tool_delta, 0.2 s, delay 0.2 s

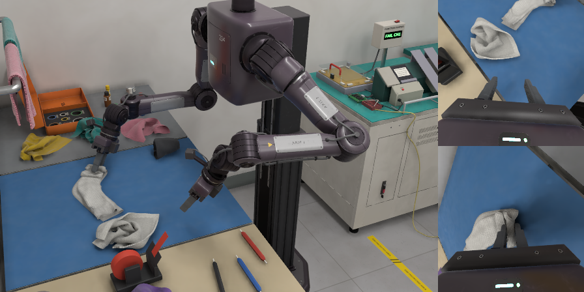R -445 942 1465, -37 85 -38, 20 48 86, 16. L -92 852 1149, -54 82 20, 35 0 94, 59. Base. Camera 1744, 0 50 86, 100 1 0

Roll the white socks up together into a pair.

R500498504515500504493 L500499501 B500500500
